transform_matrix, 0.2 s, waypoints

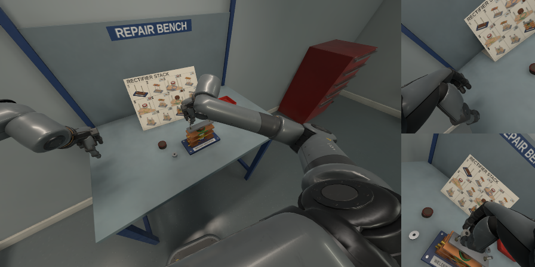R 583 -140 188, 0 2 -100, 98 21 0, 13, tips 16 29 123, 25 60 126, 6 58 124, -14 42 56. L 559 246 172, 1 -1 -100, -99 -13 -1, 53, tips 17 -11 123, 27 -81 125, 6 -81 124, -13 -40 66. Base. Head -20 47. Camera 125 -27 594, 64 -23 -73, -34 -94 0
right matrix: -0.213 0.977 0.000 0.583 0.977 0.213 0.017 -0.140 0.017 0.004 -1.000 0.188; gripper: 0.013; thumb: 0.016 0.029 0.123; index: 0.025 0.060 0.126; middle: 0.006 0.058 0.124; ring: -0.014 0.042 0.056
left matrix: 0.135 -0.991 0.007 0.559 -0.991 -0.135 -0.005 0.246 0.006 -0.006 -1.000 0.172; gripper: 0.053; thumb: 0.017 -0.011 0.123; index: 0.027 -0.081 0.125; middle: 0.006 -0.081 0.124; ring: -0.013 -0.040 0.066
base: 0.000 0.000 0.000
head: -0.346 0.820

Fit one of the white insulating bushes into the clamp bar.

right matrix: -0.213 0.977 -0.001 0.584 0.977 0.213 0.014 -0.140 0.014 0.002 -1.000 0.174; gripper: 0.000; thumb: 0.018 0.043 0.120; index: 0.024 0.050 0.122; middle: 0.006 0.054 0.122; ring: -0.013 0.042 0.057
left matrix: 0.137 -0.991 0.013 0.559 -0.991 -0.137 -0.006 0.246 0.008 -0.012 -1.000 0.172; thumb: 0.017 -0.011 0.124; index: 0.027 -0.082 0.125; middle: 0.006 -0.082 0.124
base: 0.000 0.000 -0.001
head: -0.340 0.820
